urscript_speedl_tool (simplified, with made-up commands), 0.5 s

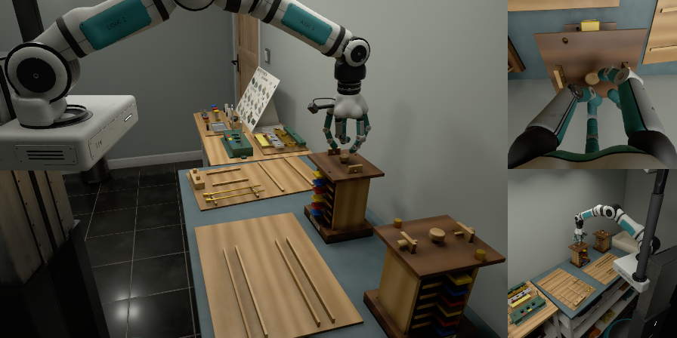R 251 378 927, 5 100 3, 66 -5 75, 37, tips 0 11 129, 26 -9 150, 20 28 146, -20 28 147, -26 -8 149. Base. Camera 647, 0 44 90, 100 1 0

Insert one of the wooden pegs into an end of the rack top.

speedl(in_tool([0.085, -0.069, 0.001, -0.01, 0.05, -0.09]), a=5)
rq_move(195)
set_thumb([0.000, -0.001, 0.002])
set_index([-0.005, 0.002, -0.004])
set_middle([0.000, 0.000, 0.000])
set_ring([0.000, 0.000, 0.000])
set_little([0.002, 0.001, -0.002])
set_base([0.000, 0.000, 0.000])
